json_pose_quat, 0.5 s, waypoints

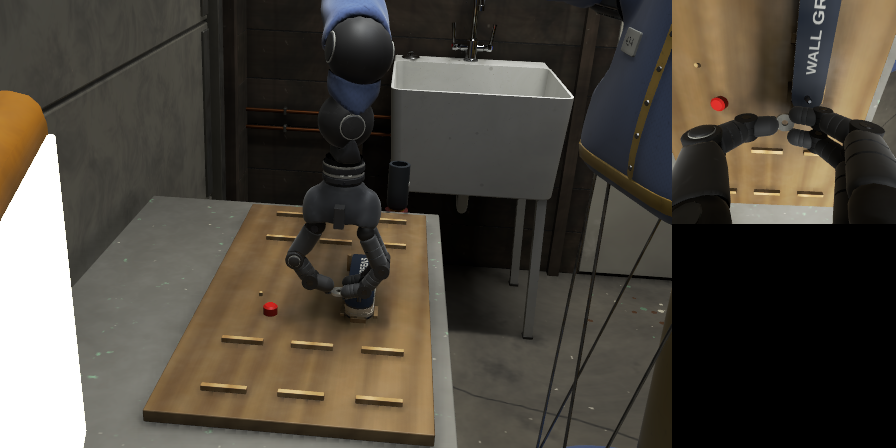R 676 152 67, 0 -1 -100, -97 25 0, 10, tips 0 -18 158, 15 15 160, -15 15 160. Base. Camera 864 1174 606, -16 -91 -38, -99 16 4
{"arm": {"position": [0.676, 0.152, 0.067], "rotation": [0.000, 0.611, -0.792, 0.003], "gripper": 0.010, "thumb": [0.000, -0.018, 0.158], "index": [0.015, 0.015, 0.160], "middle": [-0.015, 0.015, 0.160]}, "base": [0.000, 0.000, 0.000]}

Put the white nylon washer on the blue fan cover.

{"arm": {"position": [0.662, 0.162, 0.066], "rotation": [0.002, 0.611, -0.792, 0.001], "gripper": 0.000, "thumb": [0.000, -0.010, 0.154], "index": [0.015, 0.010, 0.158], "middle": [-0.015, 0.010, 0.157]}}
